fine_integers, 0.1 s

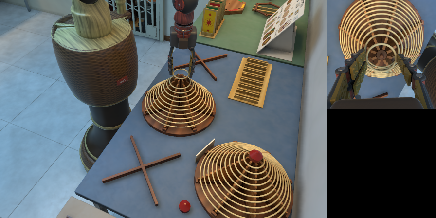R 457 123 210, 1 -1 -100, -69 -72 0, 63. Base. Camera 987 -455 825, -50 46 -73, 67 74 0
45655,12256,20957,29135,-11678,114,6306,0,0,0

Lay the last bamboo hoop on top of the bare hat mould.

45593,12206,20263,29144,-11681,50,5355,1,2,1
